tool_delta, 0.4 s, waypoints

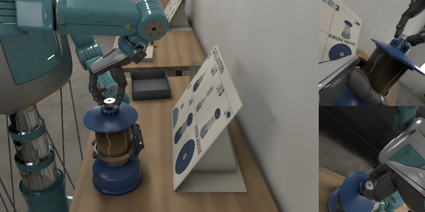R -126 357 665, 0 100 0, -96 0 26, 24, tips 15 27 124, 24 67 125, 6 66 125. L -128 501 664, -40 26 -88, -91 0 41, 95, tips 16 10 123, 23 -103 124, 5 -97 126. Base. Camera 608, -1 49 87, 100 2 0

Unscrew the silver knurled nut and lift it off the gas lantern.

R501500500500500574513t500494500i500506500m500507500 L500501501500500500484t499487502i497525503m503504500 B500500500
